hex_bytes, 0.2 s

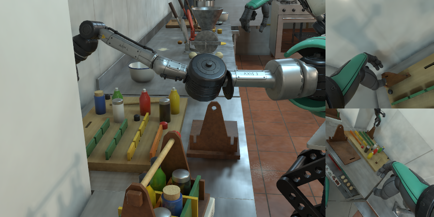R 346 238 1419, -7 100 -1, -97 -7 -24, 40, tips 15 19 124, 24 74 125, 6 75 125, -10 40 67, -21 39 60. L -307 343 1026, -7 100 1, 99 7 -14, 34, tips 15 -22 124, 24 -71 125, 6 -71 125, -10 -41 66, -21 -39 59. Base. Camera 549, -1 36 93, 100 3 0

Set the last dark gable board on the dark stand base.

80080080080080080094D8008008008008008008008008008008008008008008007FD80C8DA80F802800BAF8017E680080081A80080081A800800800800800800800800800800
